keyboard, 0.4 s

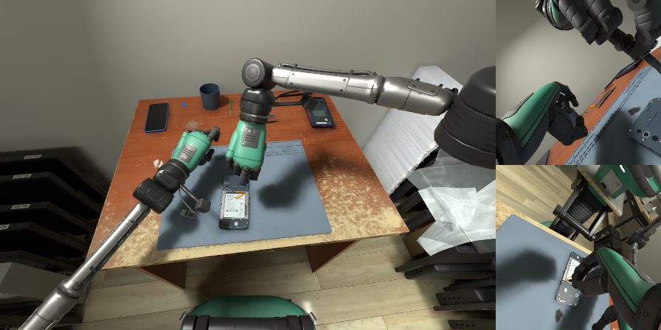R 6 411 282, -9 99 8, -16 7 -98, 0, tips 13 38 124, 21 48 122, 4 54 123, -9 33 67, -19 34 62. L -94 434 400, 26 63 73, -38 76 -52, 10, tips 17 -29 107, 18 -65 108, 6 -43 74, -10 -40 66, -21 -40 60. Base. Head 0 44. Camera 1258, 0 80 60, 100 0 0

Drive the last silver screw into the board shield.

R> e2 L> x1
